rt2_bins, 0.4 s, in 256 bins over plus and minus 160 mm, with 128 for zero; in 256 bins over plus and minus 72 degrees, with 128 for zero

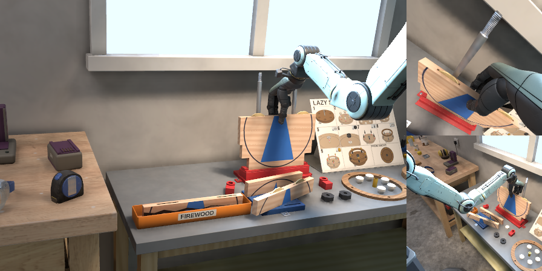R 712 -221 227, -10 4 -99, 94 -32 -11, 17, tips 19 36 149, 30 72 150, 8 72 150, -14 51 67. Base. Camera -282 992 638, 72 -62 -31, -64 -77 6

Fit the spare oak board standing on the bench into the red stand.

0 130 129 159 128 128 128 184 128 120 128 128 136 128 128 136 128 128 127 132 128 128 128
